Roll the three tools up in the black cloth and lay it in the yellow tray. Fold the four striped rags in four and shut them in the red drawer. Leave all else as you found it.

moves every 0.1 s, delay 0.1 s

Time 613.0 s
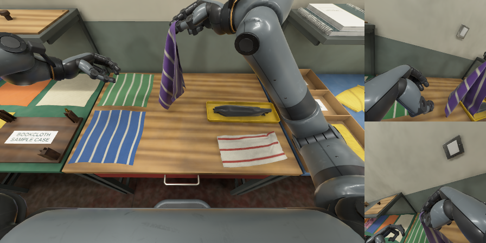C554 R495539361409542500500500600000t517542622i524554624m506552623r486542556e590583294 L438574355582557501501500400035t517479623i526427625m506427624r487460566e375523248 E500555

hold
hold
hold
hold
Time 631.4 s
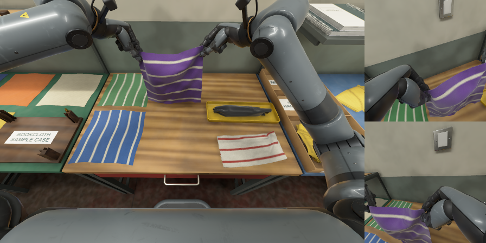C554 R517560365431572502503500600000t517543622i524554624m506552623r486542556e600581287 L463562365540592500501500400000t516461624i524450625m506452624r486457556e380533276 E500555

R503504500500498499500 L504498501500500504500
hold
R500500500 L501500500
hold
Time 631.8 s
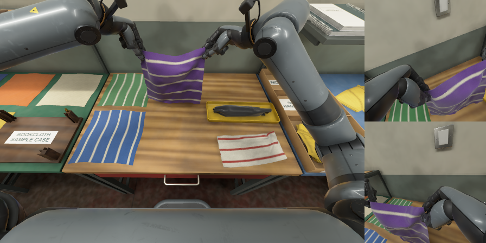C554 R519562365432573500500500600000t516543622i524554624m506552623r486542556e601581286 L465561365534594500501500400000t516461624i524450625m506452624r486457556e382533279 E500555

hold
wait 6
R501503500500500499500 L499503500
R501508500499500498500 L497507500499500501500
R501513500498500498500 L495512500498500502500
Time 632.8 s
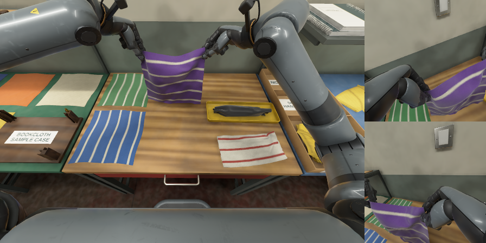C554 R519562366432573500500500600000t516543622i524554624m506552623r486542556e601581286 L465562365534594500501500400000t516461624i524450625m506452624r486457556e382533279 E500555

R501517500497500497500 L494516500497500502500e499499498
R501520500496500497500 L496519500496501502500
R501520498495500497500 L498519498495501502500
R500517491495500497500 L499517491495500502500
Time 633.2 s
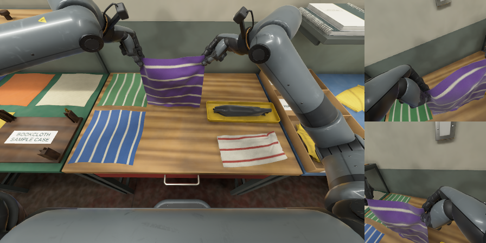C554 R519569365435576496500505600000t517543622i524554624m506552623r486542556e602582285 L462568365531595496500496400000t516461624i524450625m506452624r486457556e382533279 E500555

R500513485495500498500 L500513485495500502500
R500510481495500499500 L500510482495500502500
R500509481494500499500 L500509481495500502500
R500509482494499498500 L500510482494500501500
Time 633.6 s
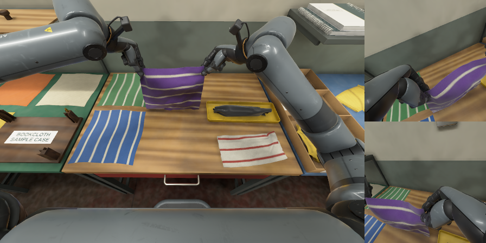C554 R519575360437577490500512599000t517543622i524554624m506552623r486542556e603583282 L462575359529595488500488401000t516461624i524450625m506452624r486457556e381534278 E500555

R500510482495499498500 L500511482494500501500
R500511482496500498500 L500511483495500501500
R499511482495500498500 L501511482496500501500
R500512482495499498500 L500512482496500501500
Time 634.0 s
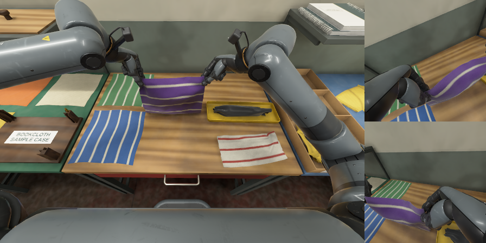C554 R519580351439578484500520598000t517543622i524554624m506552623r486542556e605585278 L462580351527594481501480402000t516461624i524450625m506452624r486457556e380534276 E500555

R500512483496499498500 L500512483495501500500
R500512483496499498500 L500512483495501500500
R500512483496499498500 L500512483496500501500
R500512482496499498500 L500512482496500501500
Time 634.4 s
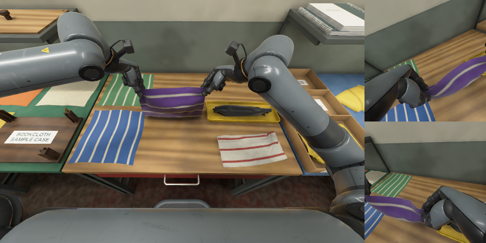C554 R519585343442578479500526597000t517543622i524554624m506552623r486542556e607586275 L462585343527593474500474404000t516461624i524450625m506452624r486457556e378534273 E500555

R500512483496500498500 L501512483496500501500
R499512483496500499500 L500512483496500500500
R500512484497499499500 L500513483497501500500
R500510486497499498500 L500511486498501501500
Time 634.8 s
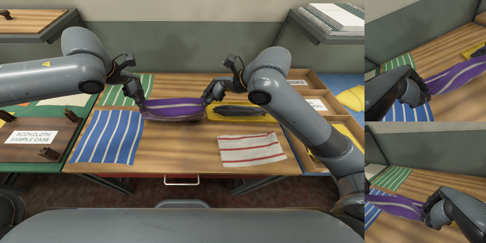C554 R519591336443578474500532595000t517543621i524554624m506552623r486542556e608587270 L462590335526592469500468405000t516461624i524450625m506452624r486457556e377534270 E500555

R500509488 L501509488498500501500e498507498
R500508489498499499500 L501509489497500500500e497524499
R500508490498499499500e504498494 L503509490498501501500e497551501
R499507491e499505494 L502508491e502576501
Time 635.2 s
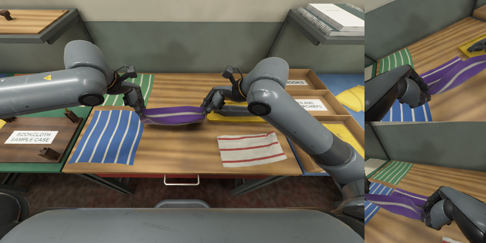C554 R519595330445578471500535594000t517543621i524554624m506552623r486542556e609588267 L462595330525591466500465406000t516461624i524450625m506452624r486457556e376538268 E500555

R499507491499500499500e480528491 L500506492499500500500e513593498
R500506492499500499500e462546489 L498506492e526595496
R500506493499500499500e454547489 L498506493e536584495
R501505495499500499500e463533492 L498505495498499501500e533559497
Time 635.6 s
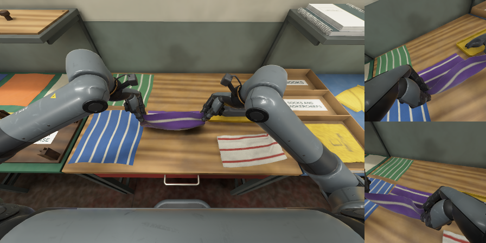C554 R519598326446579469500537593000t517543621i524554624m506552623r486542556e597604261 L463598325525590465500464407000t516461624i524450625m506452624r486457556e385584267 E500555

Re482514497 Le518526500
hold
R500500499 L501500500
hold
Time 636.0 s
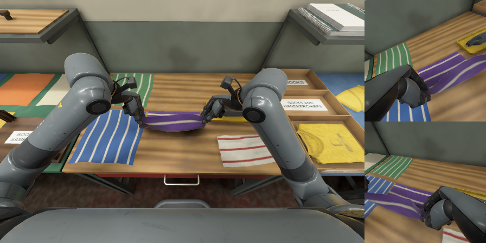C554 R519599325447579468500537593000t517543621i524554624m506552623r486542556e592607260 L462599324524590463501462407000t516461624i524450625m506452624r486457556e390590266 E500555

hold
R500502503499500499500 L500501502e498497501
R499504506 L500504506e495492502
R499506510498499499500 L500507510498501500500e494488505
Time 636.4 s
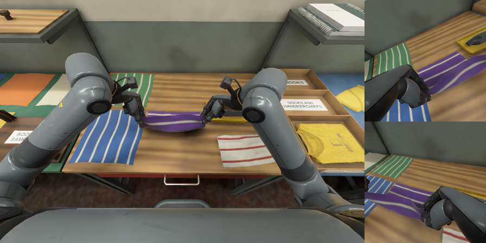C554 R519600325448579468500538593000t517543621i524554624m506552623r486542556e592607261 L462599325524590463500462407000t516461624i524450625m506452624r486457556e389590267 E500555

R499508512498499498500 L499508512498501500500e497491507
R499509514498499498500 L499509514498500501500
R499509515498499498500 L500510515498500501500
R499509515498499498500 L500509515498500501500
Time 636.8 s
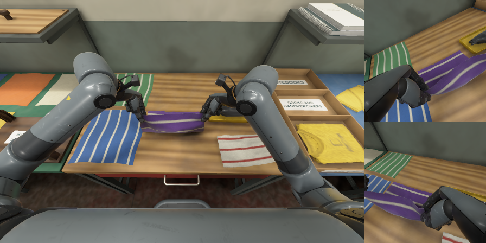C554 R519603330450579465500541591000t517543621i524554624m506552623r486542556e591606265 L462603329523589461500459409000t516461624i524450625m506452624r486457556e388586270 E500555

R499510515498499498500 L500509515498500501500
R499510515498499498500 L500509515498500500500
R500509515498499498500 L500509515498501500500
R500508516498500498500 L500509515498501501500
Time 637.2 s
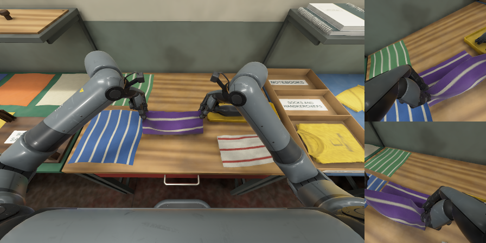C554 R519607336453579461499544590000t517543621i524554624m506552623r486542556e590604270 L462607336522588457500456410000t516461624i524450625m506452624r486457556e391586274 E500555

R499509515498500498500 L500510515498500501500
R499510514498499498500 L500511515498500500500
R500511514498499498500 L500511514498500500500
R500512514498499497500 L500512513498500500500
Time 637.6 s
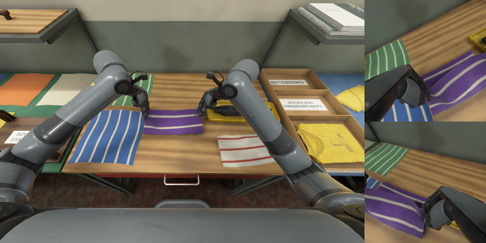C554 R519611343456579458500547588000t517543621i524554624m506552623r486542556e588603275 L462611343521586454500453412000t516461624i524450625m506452624r486457556e394586278 E500555

R499513512497498497500 L500512512497500500500
R499513512497498498500 L500513511497500500500
R500513511498499498500 L500514511498499500500
R500513510498500498500 L500514510498500500500
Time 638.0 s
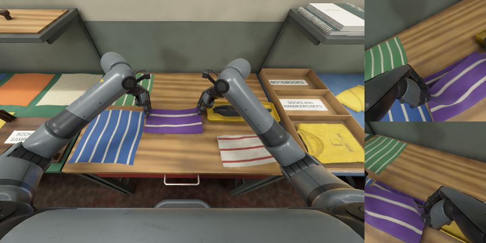C554 R519617348460579453499551586000t517543621i524554624m506552623r486542556e586601280 L462617348521584450500449414000t516461624i524450625m506452624r486457556e397587282 E500555

R500511509498500498500 L500513509497500500500
R500509506498499499500 L500510506
R500506504 L500507504499500500500
hold
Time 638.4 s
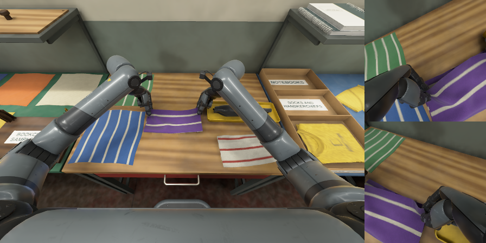C554 R519622352463578450500554584000t517543621i524554624m506552623r486542556e584600282 L462622352521582447500446416000t516461624i524450625m506452624r486457556e399587284 E500555

R500500500
L500500500
hold
hold
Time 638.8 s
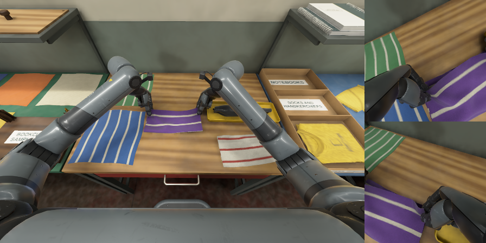C554 R519623353463578450500554584000t517543621i524554624m506552623r486542556e584600283 L462623352521582447500445416000t516461624i524450625m506452624r486457556e400588284 E500555

L500500500
R500500499t502513495i499491497 L500500501
Rt502509497i499494498m500497499r500500502 L500501503t502484494i499507497m500504497r500501502
R500500499t501499500i500500499m500503500r500498506 L500501504t501492498i500499500m500499499r500501505
Rt500492502i500504500m500507502r500499507 L500501504t500503500i501494500m500490501r500502509
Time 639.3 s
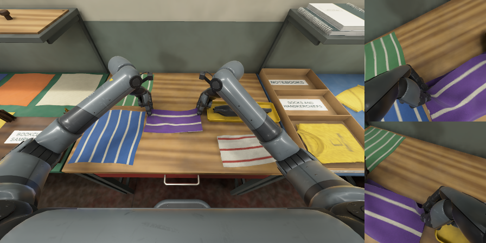C554 R519623352463578450500554584000t517543622i524554625m506552623r487542558e584600283 L462623353521582447500445416000t516461624i524450625m506452624r487458557e400587285 E500555

Rr500499506 L499500503t500499500i500495500m500494501r500501508
R500499502499500499500t500490501i500505500m500506501r500500502 L499499503t501505500i501491498m500490501
R501499503t500495500m500503500r500500503 L499499503t501502500i500495499m500497500r500500502
R500500504t500496500i500504500m500504500r500500504 L500499503t500507500i501493500m500494500
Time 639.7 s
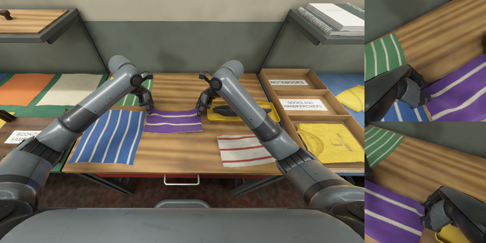C554 R519622353463578449500555584010t517534623i525559624m506560625r487541564e584600283 L461623355521582447500445416005t517463624i525442624m506441625r487459566e401587286 E500555

R500499505500499500500t500498500i500503500r500500502 L500499503t500503500i500498501m500498500
R500499506501499499500t500497500i500503500m500503500r500500502 L499498505t500506500i500496501m500495500
R500499507t500497500i500503500m500503500 L499498507501500500500t500503500i500498500m500498500
R500497509502499499500t500497500i500503500m500503500 L499498509502500500500t500505500i500496500m500496500
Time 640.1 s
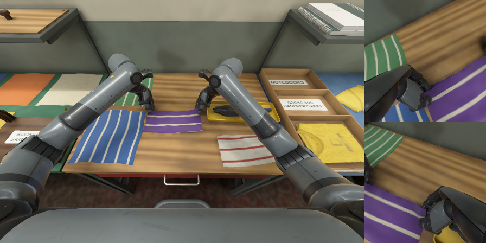C554 R519622355465579449500554584017t517530623i525564624m506563625r487540567e583598285 L461623357521582447500446416016t517469624i525437625m506437624r487460567e401587287 E500555

R500496511503499498500t500497500i500503500m500503500r500500499 L499497511503500500500t500502500i500498500m500499500
R499495513505499497500t500497500i500503500m500503500r500500499 L500495512505500500500t500504500i500496500m500496500
R498493513506498497500t500497500i500503500m500503500 L500493513506500501500t500502500i500498500m500498500
R497490513507497496500 L500490512507501502500t500503500i500497500m500497500
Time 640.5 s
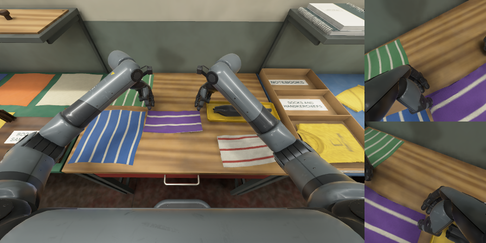C554 R519620360468582453500550587024t517527623i525567624m506567625r487540567e582596288 L461621362521585452500450413023t517473624i525433625m506434624r487460567e402586288 E500555

R496487513509497495500t500497500i500502500m500502500 L501488511509502503500m500498500
R495485513510498494500 L501486510510502504500t500503500i500497500m500497500
R494484512511498493500t500497500i500503500m500503500 L500485510511501504500i500498500
R493485511511499493500m500502500 L501485510511502504500t500503500i500498500m500497500
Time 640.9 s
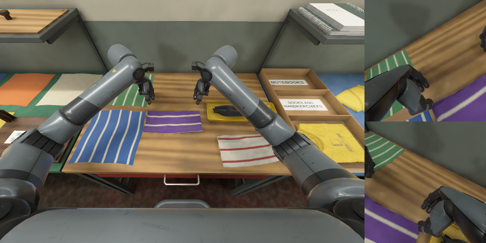C554 R517615367477590464500537593029t516524623i526570624m506570625r487540567e581593292 L461616367515592463500463407029t517476624i526430625m506430625r487460567e402584290 E500555

R493486511510500493500t500497500i500503500m500503500 L502486510511504503500
R493487510510502493500 L502486509511506503500t500503500i500498500m500498500
R492488509510505494500t500497500i500502500m500503500 L503487508511507502500i500498500
R492489508509506494500 L504487506510507502500t500503500i500497500m500498500
